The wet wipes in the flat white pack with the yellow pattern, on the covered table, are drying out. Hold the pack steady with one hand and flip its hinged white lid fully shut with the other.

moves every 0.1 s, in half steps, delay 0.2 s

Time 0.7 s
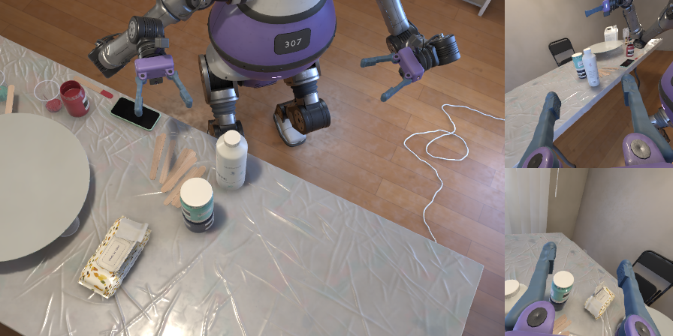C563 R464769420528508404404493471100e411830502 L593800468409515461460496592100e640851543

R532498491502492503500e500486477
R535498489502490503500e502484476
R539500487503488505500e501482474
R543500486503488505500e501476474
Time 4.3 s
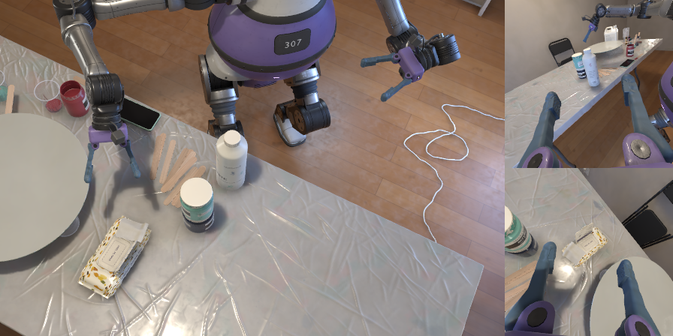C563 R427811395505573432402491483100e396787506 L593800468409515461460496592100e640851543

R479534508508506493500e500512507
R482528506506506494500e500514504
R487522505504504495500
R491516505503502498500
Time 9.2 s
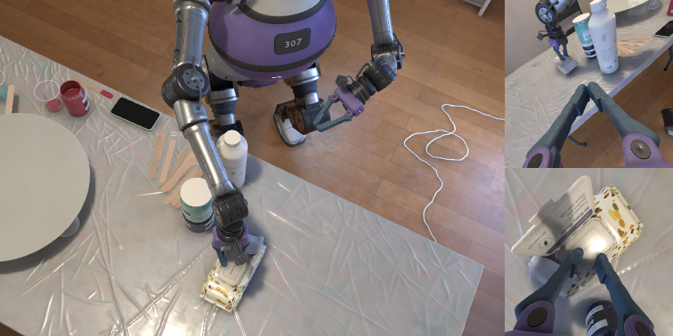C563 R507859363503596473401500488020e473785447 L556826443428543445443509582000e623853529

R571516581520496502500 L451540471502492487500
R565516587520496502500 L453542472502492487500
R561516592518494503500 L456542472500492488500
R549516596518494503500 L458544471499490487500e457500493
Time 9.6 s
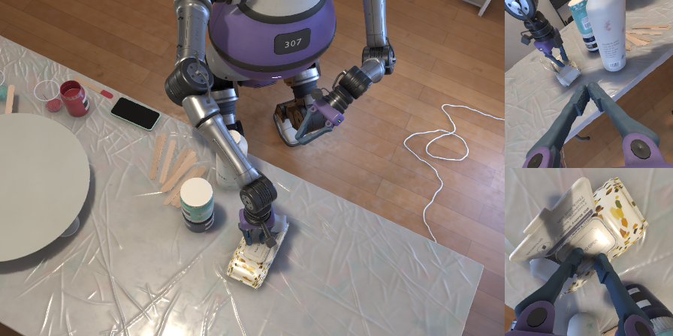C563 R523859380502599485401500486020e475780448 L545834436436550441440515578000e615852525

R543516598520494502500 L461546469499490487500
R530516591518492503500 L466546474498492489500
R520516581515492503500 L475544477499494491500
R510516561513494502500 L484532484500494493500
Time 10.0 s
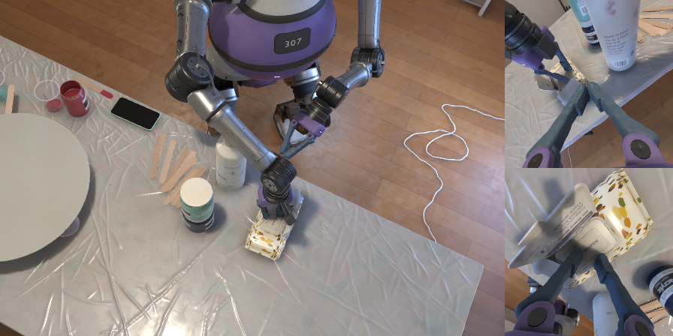C563 R532859399501600497402500481020e475775448 L536844430445555437436521574000e607852523

R504514542510496501500 L491520489500496496500
R500514523 L496512493
R497514511
R498514508504500502500
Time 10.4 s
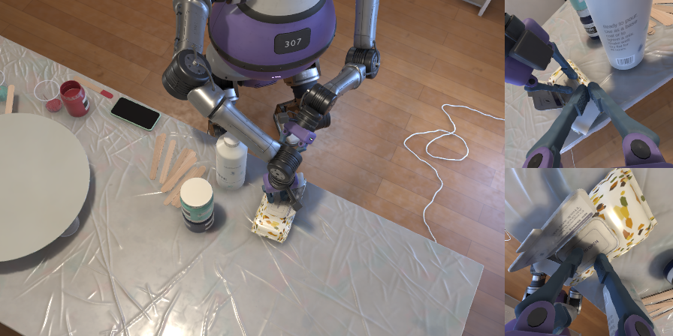C563 R534859408500600502402500478020e473774448 L534849427449557435435524572000e604852522

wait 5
L501502497
hold
hold
hold
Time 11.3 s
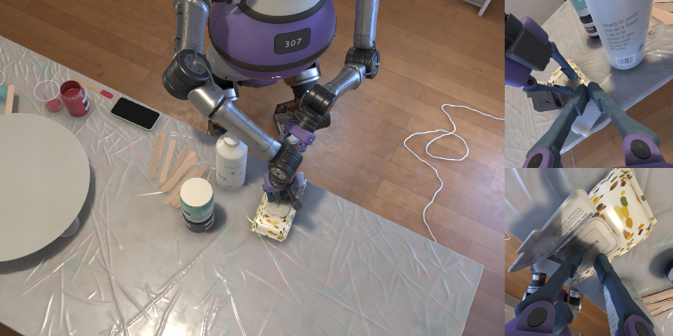C563 R534859408499600502402500478020e473774448 L534849427449557435435524572000e604852522

R499500505 L498512492
R502480503 L496524486502498499500
R511446496 L499534482
R522420490500498500500 L500536484499498498500
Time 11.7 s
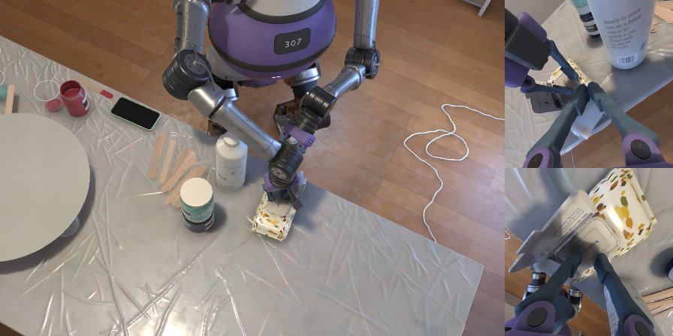C563 R535858408499600504402500478020e473773448 L533852426449557435435524572000e603852522

R537420483 L501530490
R550430475500498500500 L500520496500498500500
R563448470500496500500 L500516500
R571470468500496500500
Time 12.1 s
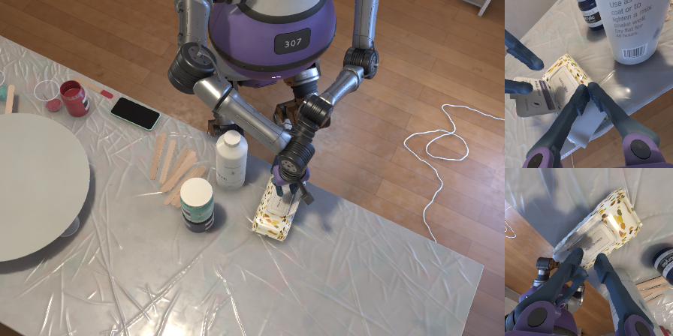C563 R542841405499600503403500477020e480768449 L533857423450557434434524571000e603852522

R569508467500496500500
R557544471
R531570482498498501500
R508576490
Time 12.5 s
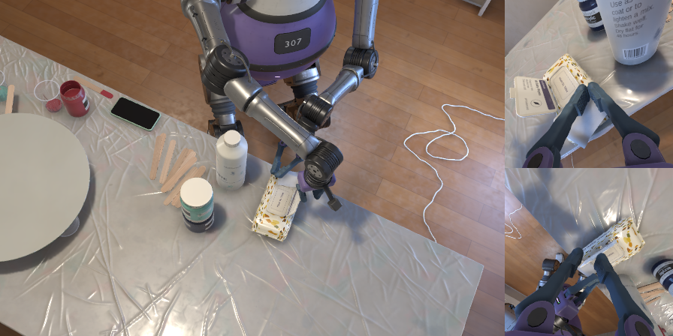C563 R558843398499600504403500474020e501776452 L533857423450556434434524571000e603852523

R497560495
R493538500
R488512503
R480492505
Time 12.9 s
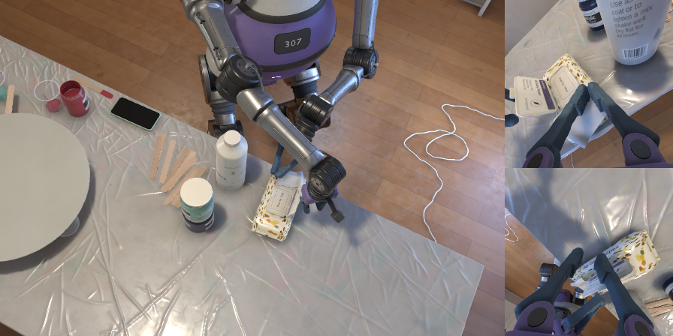C563 R557854398499600503404500474020e504784453 L533857423450556434434524571000e603852523

R462478511
R446478518e422448485
R439490522
R439506522
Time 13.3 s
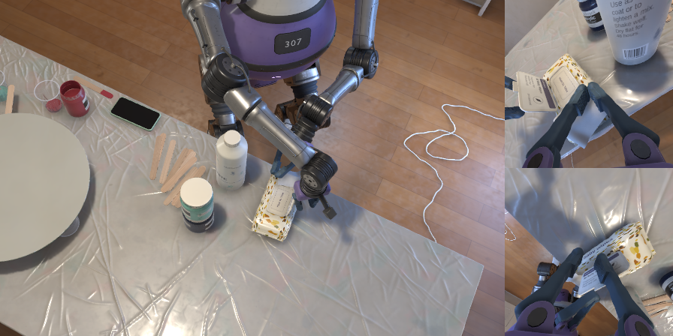C563 R548850401499600502404500474020e491776450 L533857423450556434434525571000e603852523

R444522519
R452532517
R469532511
R484524505
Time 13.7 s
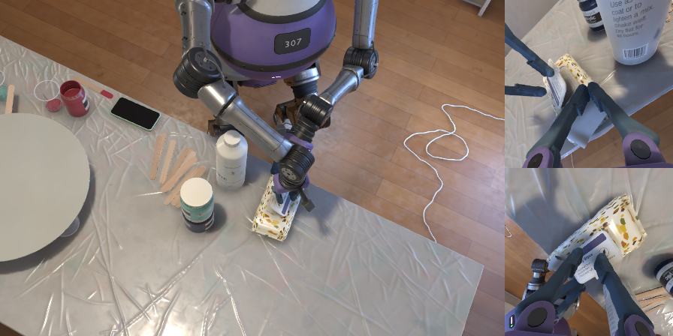C563 R537854405499600503403500474020e477772448 L533857423450556434434525571000e603852523

R492522502 L500516500
R494522501 L500518500
R497522502
R498524501
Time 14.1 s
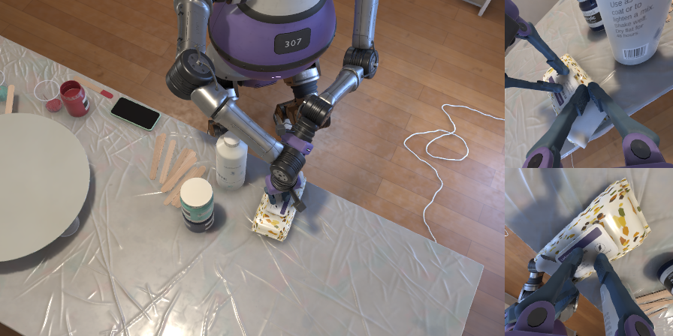C563 R535858406499600502403500474020e475774448 L533857423450556434434525571000e603852523

R498524501
hold
hold
L500502500
R497522499 L504484502
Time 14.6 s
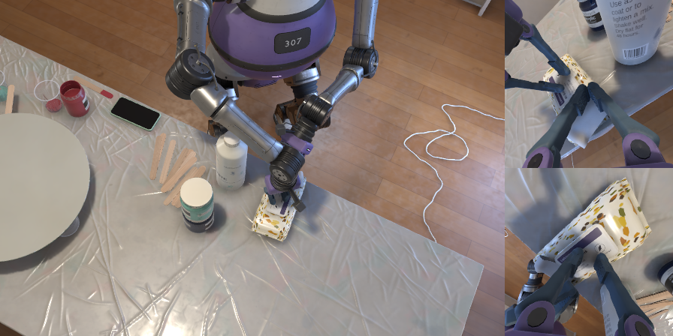C563 R535858406499600502403500474020e475774448 L533857423451556434434525571000e603852523

R494522490500500500500 L512454512
R489522474497502499500 L519432521e510494494
R479522452493504500500 L525430531e515498498
R471520434489506497500 L532438539e523500503
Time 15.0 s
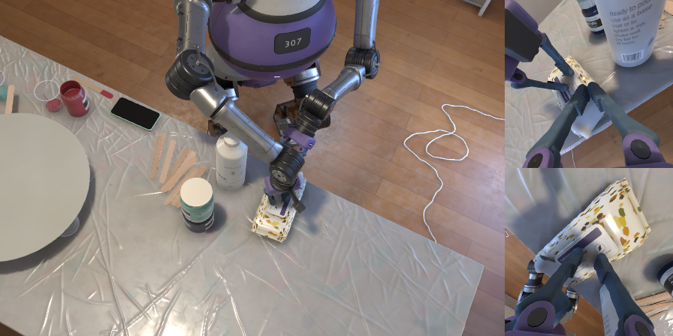C563 R535858403500600501403500474020e475774448 L536848427451557434434524571000e604851522

R461516418486506496500 L538446545
R453514407485506497500 L538452549
R445514407482506497500 L538462549
R439512411482506497500 L535472544
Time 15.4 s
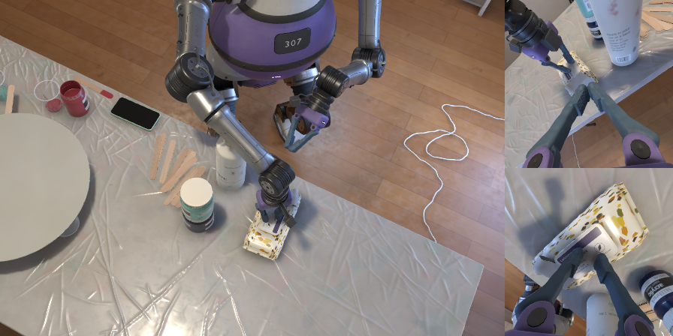C563 R527858387502600491402500478020e475778448 L544835437451557434434524571000e610852523

R433512414483504498500 L526482533
R431512418482504497500 L517490520
R425512423482504497500 L508498509
R419512429483502498500 L501500502
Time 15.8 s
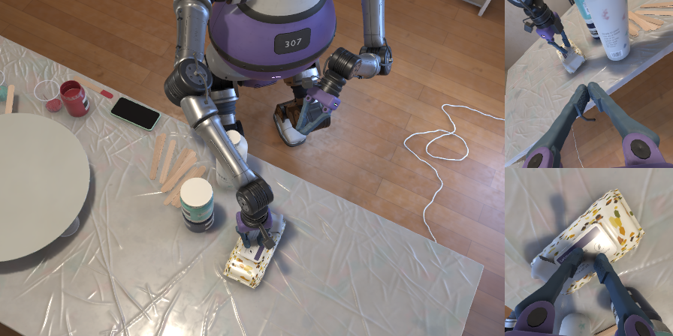C563 R514858369505597478402501482020e473783447 L550830445451557434434524571000e615853526

R414512437483502498500
R408512442483502498500
R403512450483500498500
R402512460483500498500
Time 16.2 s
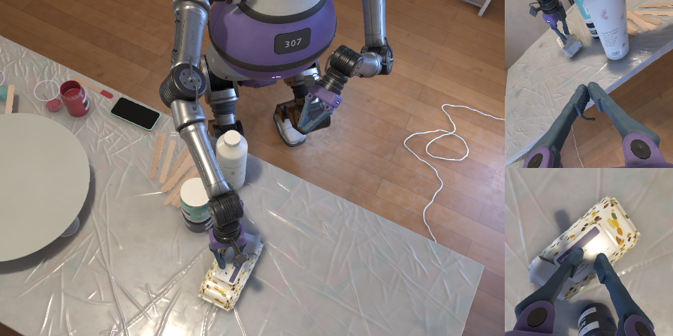C563 R496857355506594466401500483020e469788448 L550830445451557434434524571000e616853526

R397512470483500498500
R396512480485500497500
R393512491485500497500
R394512502486500499500e419496524
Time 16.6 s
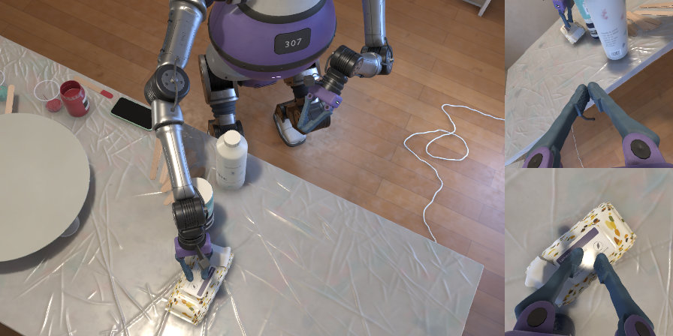C563 R475857348509588454402500483020e456789450 L550830445451557434434524571000e615853526

R394512513487502498500e418490530
R397512521487500498500
R397512530487500498500
R401512537488500500500
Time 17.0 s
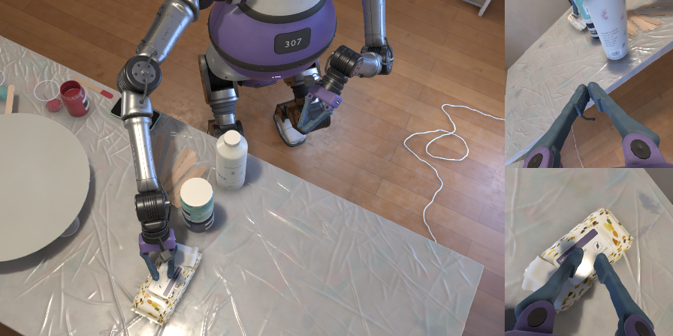C563 R451857351511581442402500482020e437787456 L550830445451557435434524571000e616853526

R404512547490502499500
R409512551492502498500
R421512551493500500500
R434512546496500500500
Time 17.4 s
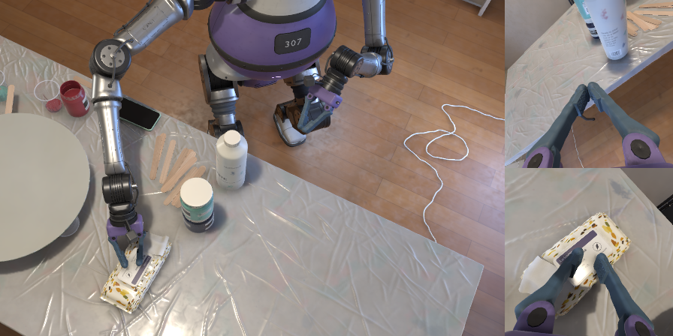C563 R434856359511576436401500483020e419786469 L550830445451557435434524571000e616853526

R451512535497500499500
R469512523
R484512512
hold
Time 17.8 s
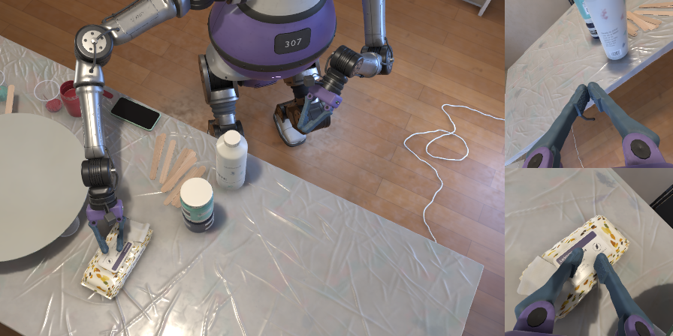C563 R423856367512573432402500483020e411786478 L550830445451557435434524571000e616853526

hold
hold
R496494505501502502540 L499502498500500500540
R493470509501502502540 L499502498500500500540
R495440512500500500540 L500500500500500500540
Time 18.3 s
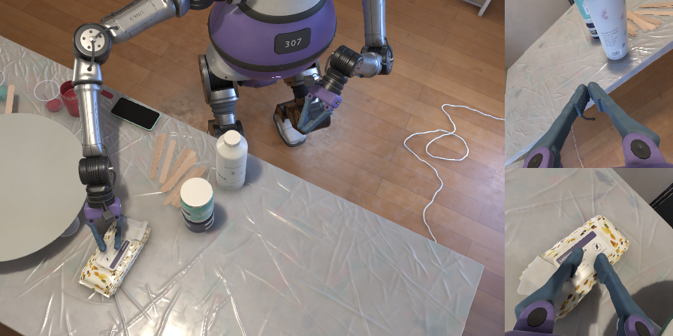C563 R423855368511573433401500483020e410786479 L550830445451557435434524571000e616853526

R498422520500500500540 L501500502500500500540
R496420528500500500540 L501500502500500500540
R494424534500500500537 L500500500500500500540
R493432536 L500500500500500500540
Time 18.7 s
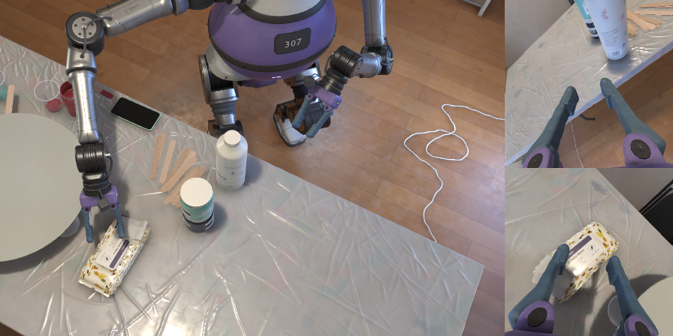C563 R422841372511573433401500483078e405783486 L550830445451557435434524571054e616853526

R496440533 L500500500500500500531
R495458524
R497476515
R499488505
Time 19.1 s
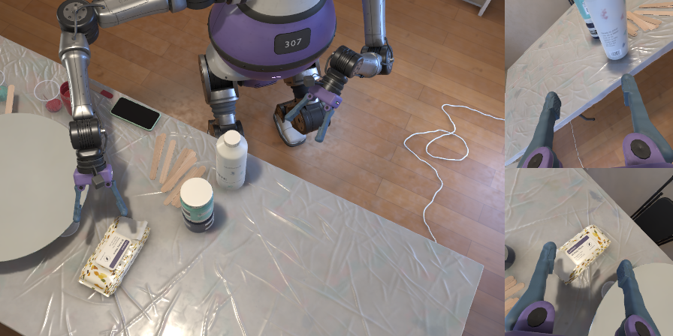C563 R421828379511573433401499484100e400783495 L550830445451557435434524571100e616853526

hold
hold
R500502500
hold
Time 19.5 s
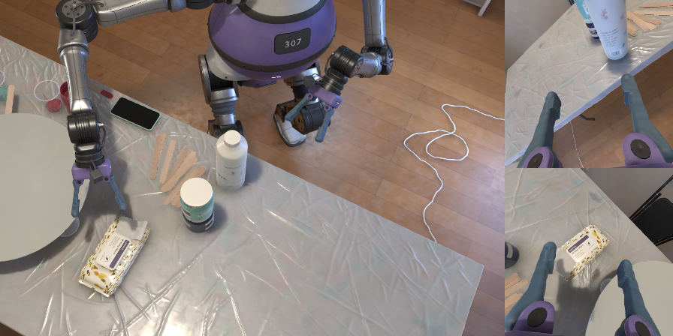C563 R420826380511573433401500484100e400784496 L550830445451557435434524571100e616853526

hold
hold
hold
hold
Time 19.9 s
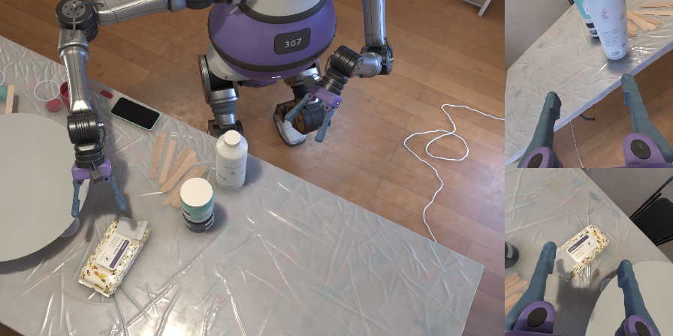C563 R420826380511573433401500483100e400784496 L550830445451557435434524571100e616853526

hold
hold
hold
hold
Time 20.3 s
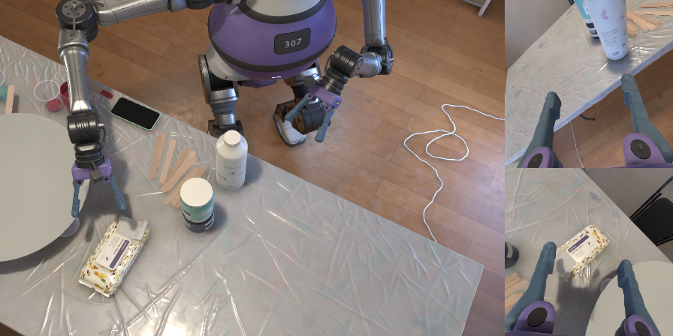C563 R420826380511573433401500483100e400784496 L550830445451557435434524571100e616853526

done
